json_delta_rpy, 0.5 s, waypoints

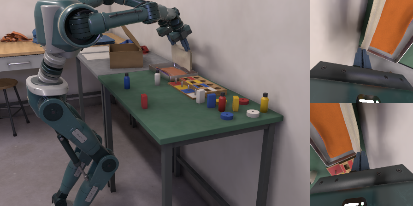R 672 -33 944, 43 -2 -90, 90 -6 43, 2. L 688 155 947, 44 -2 -90, -90 5 -44, 2. Base. Camera -304 -1641 1305, 41 85 -34, 90 -44 -1

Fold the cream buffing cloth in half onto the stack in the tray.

{"right": {"position": {"x": 9.8, "y": -0.6, "z": -26.9}, "rotation": {"roll": 0.0, "pitch": -2.3, "yaw": 0.1}, "grip": 0.04}, "left": {"position": {"x": 10.3, "y": -0.1, "z": -27.3}, "rotation": {"roll": 0.0, "pitch": -2.0, "yaw": 0.1}, "grip": 0.00}, "base": {"forward": 0.1, "left": 0.2, "turn_left": 0.0}}
